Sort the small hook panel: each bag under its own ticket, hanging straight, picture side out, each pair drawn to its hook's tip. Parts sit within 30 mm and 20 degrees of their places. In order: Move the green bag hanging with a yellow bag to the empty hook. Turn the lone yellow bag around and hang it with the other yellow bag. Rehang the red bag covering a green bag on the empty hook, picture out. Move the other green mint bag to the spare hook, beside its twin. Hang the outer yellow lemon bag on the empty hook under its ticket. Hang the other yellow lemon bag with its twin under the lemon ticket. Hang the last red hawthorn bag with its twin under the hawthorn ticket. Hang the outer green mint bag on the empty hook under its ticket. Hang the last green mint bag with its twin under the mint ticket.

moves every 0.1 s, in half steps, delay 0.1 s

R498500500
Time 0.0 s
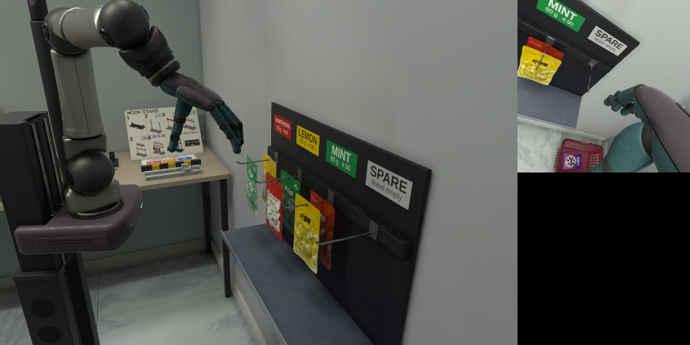C522 R476552412500600500600500508096t515488623i521606624m504606625r487607622l472604602e392503474

Rm500498500
Ri498500500m500481499r500489501l500498501
Ri496500500m500456485r500458494l502476507
Ri495500500m502446462r502437467l506446496
Rm502460457r503451448l507440468
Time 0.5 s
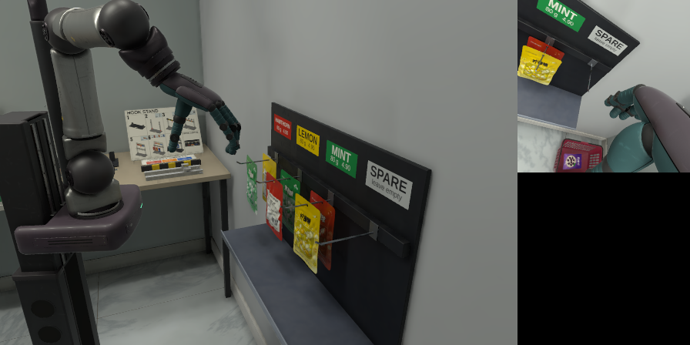C522 R476552412500600500600500508085t515488623i518605624m504571617r487575620l473588608e392503474

Ri498500500m502484470l505463455
Rl501490466
Rm500499494l500500486
Rm500500496r500500498l500502495
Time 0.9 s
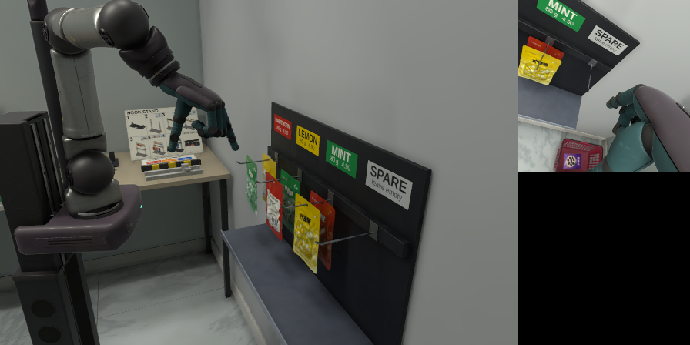C522 R476552412500600500600500508072t515488623i515605624m506544579r490540571l479538566e392503474

R498496500m500500497r500501496l500501497
R498488500e500490500
R498476500r500500498e500478500
R500464500r500500499e500462500
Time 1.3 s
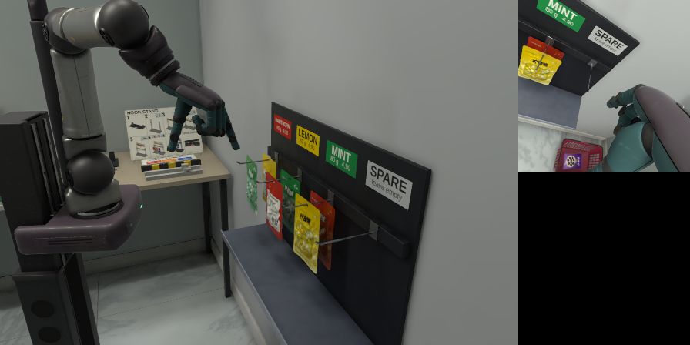C522 R476552412500600500600500508072t515488623i515606624m506544575r490540567l478539560e392503474

R500452500e500452500
R500440500e500446500
R498432500e500444500
R498434500e500444500
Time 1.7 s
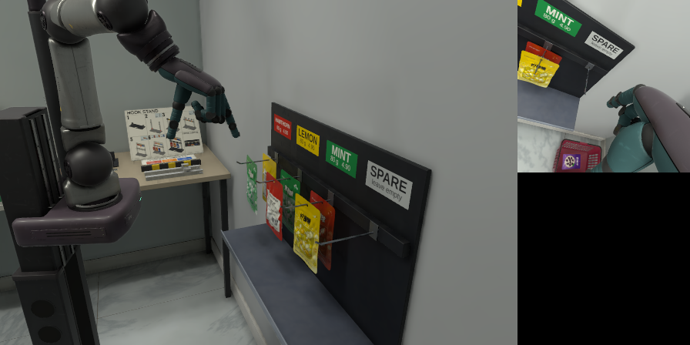C522 R476543412500600500600500508072t515488623i515606624m506544575r490540566l478539560e392494474

R498440500e500444500
R498442500e500444500
R498442500e500444500
R498444500e500444500
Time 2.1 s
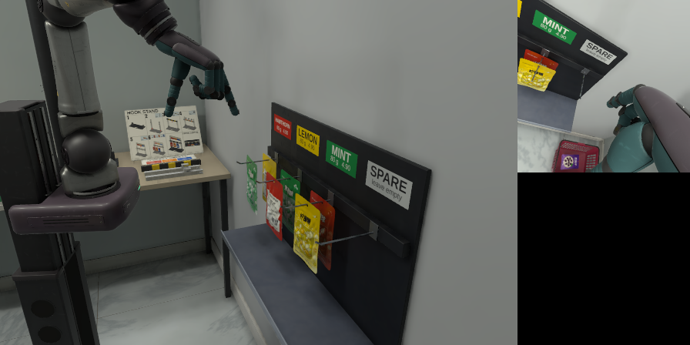C522 R476534412500600500600500508072t515488623i515606624m506544575r490540566l478539560e392485474

R498444500e500444500
R498446500e500444500
R498444500e500444500
R498446500e500444500
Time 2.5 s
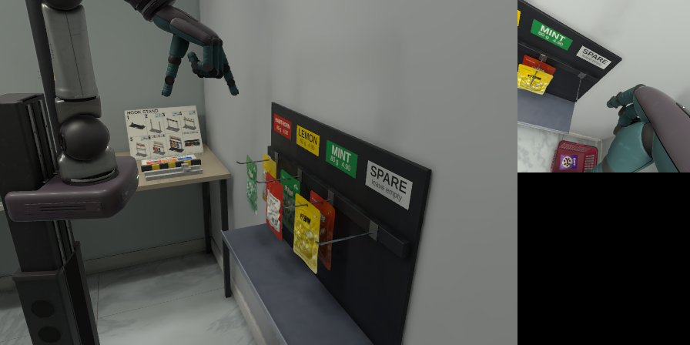C522 R476525412500600500600500508072t515488623i515606624m506544575r490540566l478539560e392476474

R498444500e500444500
R500444500e500444500
R500442500e500444500
R498444500e500444500
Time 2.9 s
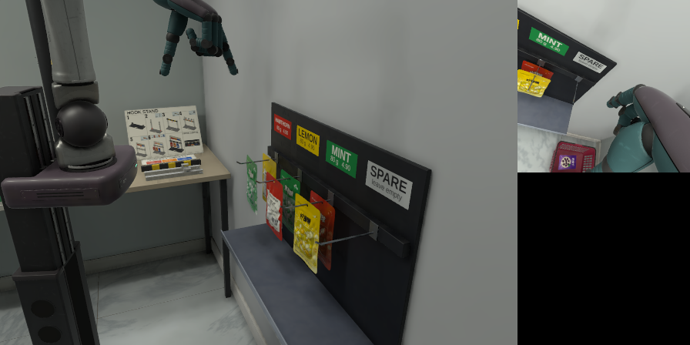C522 R476517412500600500600500508072t515488623i515606624m506544575r490540566l478539560e392469474

R498444500e500444500
R498446500e500444500
R498444500e500444500
R498444500e500444500
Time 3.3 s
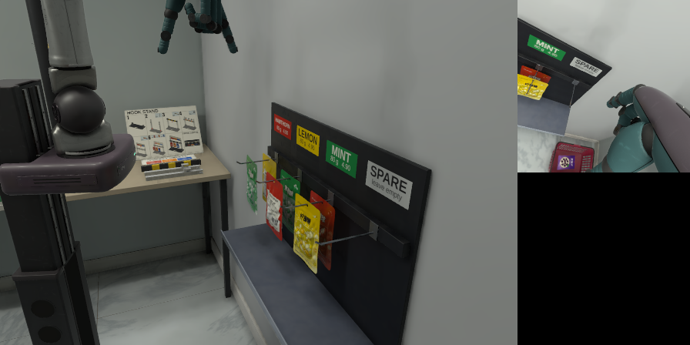C522 R476507412500600500600500508072t515488623i515606624m506544575r490540566l478539560e392458474

R498446500e500444500
R498454500e500444500
R498466500e500454500
R498480500
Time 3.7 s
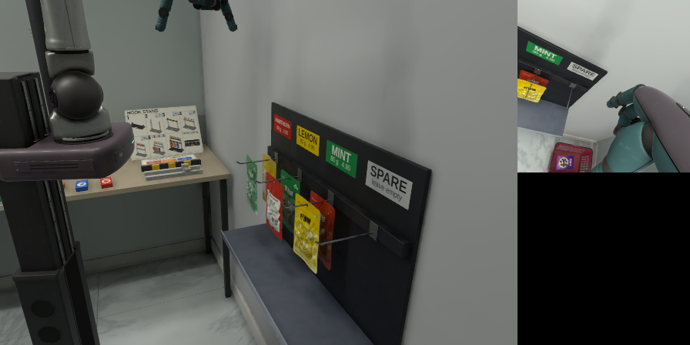C522 R476499412500600500600500508072t515488623i515606624m506544575r490540566l478539560e392451474

hold
hold
hold
hold
R502502500
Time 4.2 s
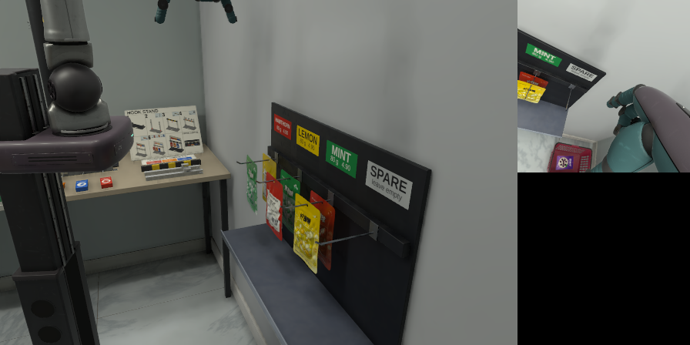C522 R476497412500600500600500508072t515488623i515606624m506544575r490540566l478539560e392448474

R506512502498500502500
R512524502
R520538504494500504500
R526552504494500506500
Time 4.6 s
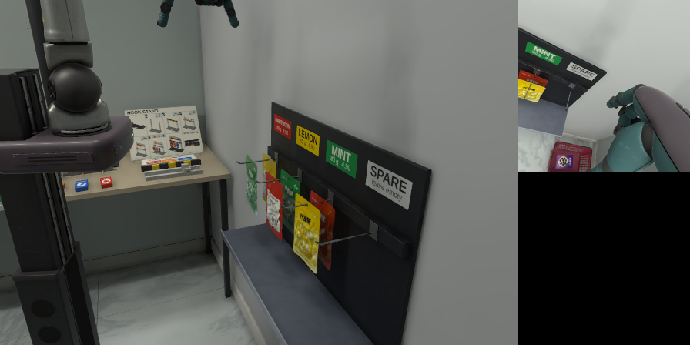C522 R477499412499600499600501508072t515488623i515606624m506544575r490540566l478539560e393448473

R532566508490500508500
R538580511488500510500
R542592517484498510500e526502494
R546602525480496510500e532502496
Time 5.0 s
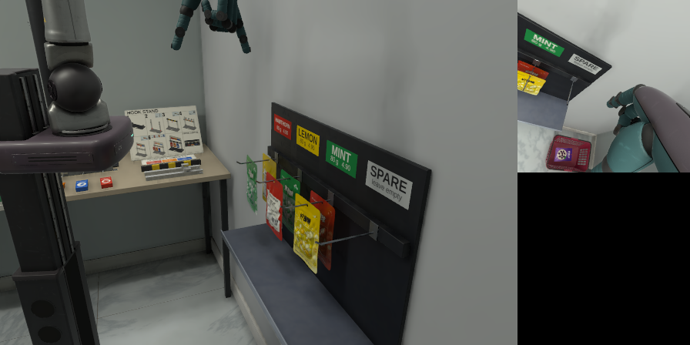C522 R484512413494600493599507508072t515488623i515606624m506544575r490540566l478539560e396448471

R547610533478492510500e536502497
R547618541474488510500e538504499
R547624549470484510500e542506501
R545626559468482508500e546508507
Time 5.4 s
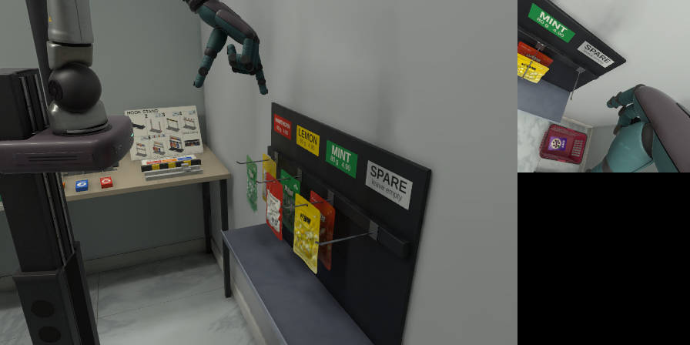C522 R491531419488597480598515512072t515488623i515606624m506544575r490540566l478539560e402449471

R543624571468480504500e548508513
R541620583472482500500e550510519
R537616593478490494500e552512527
R536608603488498488500e555514535
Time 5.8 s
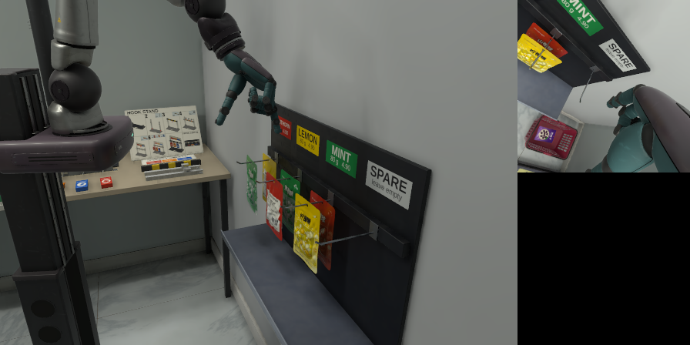C522 R499550430489592463596519518072t515488623i515606624m506544575r490540566l478539560e410450473

R532600610494504482500
R526592616500506478500
R520586620504506476500
R510578624508502474500
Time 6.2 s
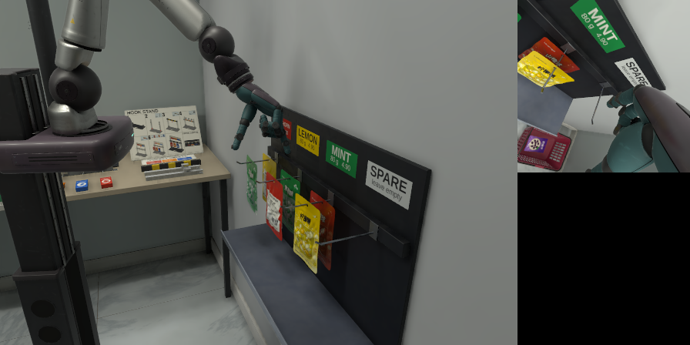C522 R504564446496592461598511516072t515488623i515606624m506544575r490540566l478539560e417452479

R502570626510500472500e535522573
R492560626512496472500e527524582
R484550628514492472500e519526590
R476542626518490472500e511526590
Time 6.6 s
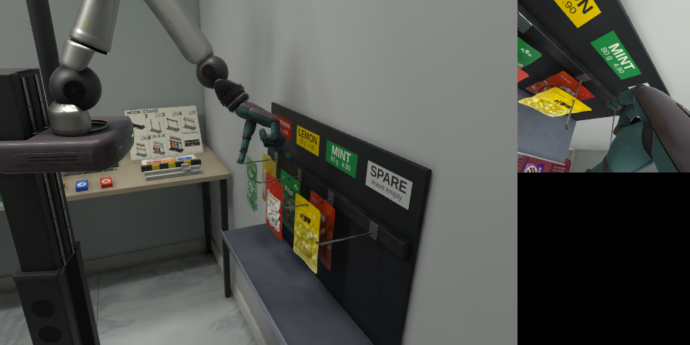C522 R505576466510593466599496516072t515488623i515606624m506544575r490540566l478539560e423456490

R470534622522488474500e503526588
R464526619524486476500e495528588
R458518613524482478500e487528584
R452512607526482480500e479526580
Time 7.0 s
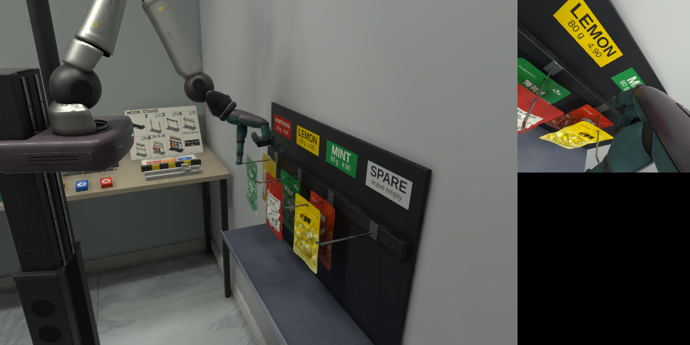C522 R501581487525594477596479521072t515488623i515606624m506544575r490540566l478539560e424460504

R448506599526480484500e475526576
R447502591526480486500e471526570
R447498583526480490500e469524564
R447496573524482492500e467522557
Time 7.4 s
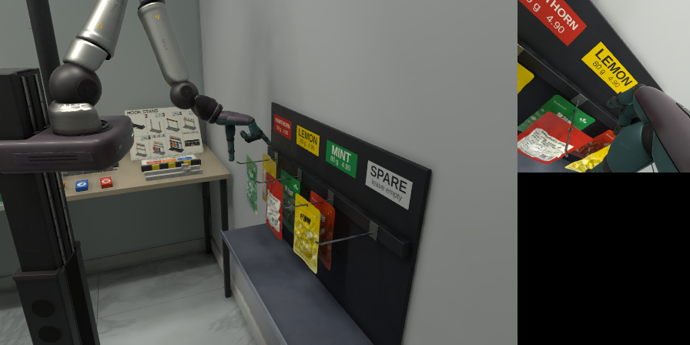C522 R494583504536593493590467528072t515488623i515606624m506544575r490540566l478539560e421464517

R449494563522484494500e467520549
R453494555520484496500e471518540
R461494545516486496500e475516534
R467494535514488498500e478512526
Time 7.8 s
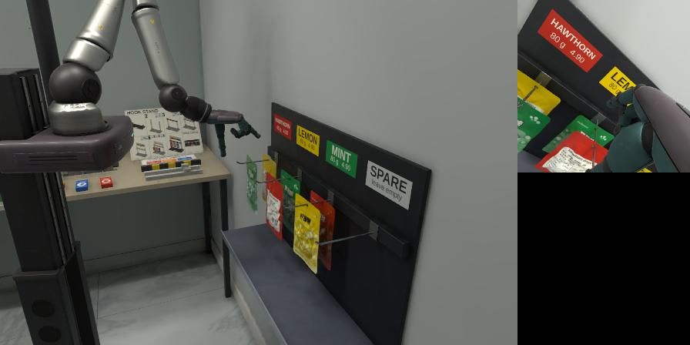C522 R486582515539592508586461531072t515488623i515606624m506544575r490540566l478539560e415467526

R474494524510492498500e482510520
R482496516508494500500e488506514
R488498508e492504508
Re498502502
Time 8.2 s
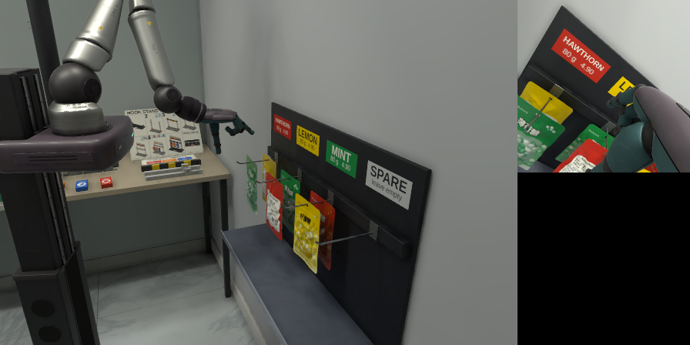C522 R482581520539591515584458533072t515488623i515606624m506544575r490540566l478539560e412469530

hold
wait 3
R498498494
hold
hold
